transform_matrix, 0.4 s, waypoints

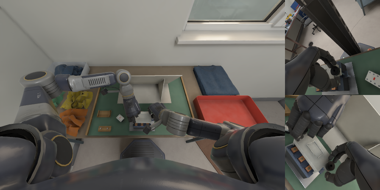R 290 -64 938, 0 0 -100, 93 37 0, 32, tips 15 23 124, 24 70 125, 7 70 125, -10 40 64, -21 39 59. L 292 67 938, 0 -1 -100, 95 31 0, 32, tips 15 -23 124, 23 -71 126, 6 -70 125, -10 -41 65, -21 -39 59. Base. Head 0 58. Camera 102 0 1472, 53 0 -85, 0 -100 0
right matrix: -0.375 0.927 -0.002 0.290 0.927 0.375 0.000 -0.064 0.000 -0.002 -1.000 0.938; gripper: 0.032; thumb: 0.015 0.023 0.124; index: 0.024 0.070 0.125; middle: 0.007 0.070 0.125; ring: -0.010 0.040 0.064; little: -0.021 0.039 0.059
left matrix: -0.313 0.950 0.000 0.292 0.950 0.313 -0.005 0.067 -0.005 -0.002 -1.000 0.938; gripper: 0.032; thumb: 0.015 -0.023 0.124; index: 0.023 -0.071 0.126; middle: 0.006 -0.070 0.125; ring: -0.010 -0.041 0.065; little: -0.021 -0.039 0.059
base: 0.000 0.000 0.000
head: -0.002 1.014

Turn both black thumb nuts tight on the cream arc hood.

right matrix: -0.662 0.749 -0.004 0.290 0.749 0.662 -0.001 -0.064 0.002 -0.004 -1.000 0.937; gripper: 0.031; thumb: 0.015 0.024 0.124; index: 0.023 0.070 0.125; ring: -0.010 0.040 0.066
left matrix: -0.611 0.792 -0.002 0.291 0.792 0.611 0.004 0.069 0.005 0.001 -1.000 0.937; gripper: 0.030; index: 0.023 -0.070 0.126; middle: 0.005 -0.070 0.125
